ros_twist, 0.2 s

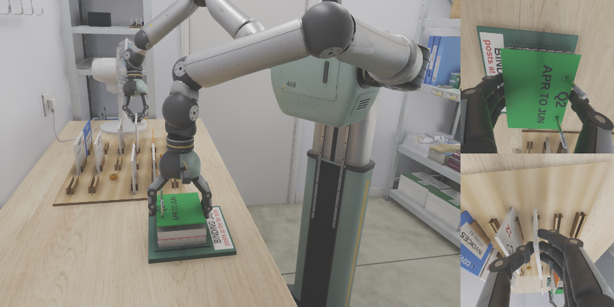R 348 -624 121, 17 29 -94, -86 52 0, 1, tips 0 -10 145, 23 8 147, 0 9 147, -23 9 146. L 592 -2 72, 2 -2 -100, 86 -52 2, 100, tips 0 61 145, 23 -57 147, 0 -57 147, -23 -57 147. Base. Camera 1026 614 485, -65 -68 -34, -73 68 3

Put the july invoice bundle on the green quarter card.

right_twist: {linear: {x: -0.009, y: 0.008, z: 0.248}, angular: {x: 0.00, y: 0.00, z: 0.00}}
right_gripper: {position: 0.000}
right_thumb: {thumb_x: 0.000, thumb_y: 0.000, thumb_z: 0.000}
right_index: {index_x: 0.000, index_y: -0.003, index_z: -0.005}
right_middle: {middle_x: 0.000, middle_y: 0.000, middle_z: 0.000}
right_ring: {ring_x: 0.000, ring_y: 0.000, ring_z: 0.000}
left_twist: {linear: {x: 0.000, y: 0.000, z: 0.005}, angular: {x: 0.00, y: 0.00, z: 0.00}}
left_gripper: {position: 0.102}
left_thumb: {thumb_x: 0.000, thumb_y: 0.005, thumb_z: -0.002}
left_index: {index_x: 0.000, index_y: 0.000, index_z: 0.000}
left_middle: {middle_x: 0.000, middle_y: 0.000, middle_z: 0.000}
left_ring: {ring_x: 0.000, ring_y: 0.000, ring_z: 0.000}
cmd_vel: {linear: {x: 0.000, y: 0.000}, angular: {z: 0.00}}
